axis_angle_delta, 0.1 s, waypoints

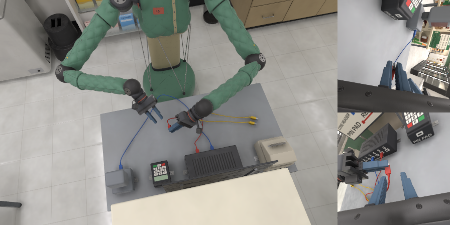R 781 -169 1004, 70 46 -55, 20 -86 -47, 31. L 844 -108 975, 16 -81 -57, -6 -58 81, 9. Base. Camera 1260 -152 2096, -42 4 -91, 19 98 -5

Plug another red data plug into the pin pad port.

right position: 0.5 0.3 -0.4; rotation: 0.99 -0.11 0.01 0.2
left position: -0.6 -1.9 0.6; rotation: -0.85 0.19 0.49 6.1; gripper: 0.0
base: 0.0 0.0 0.1
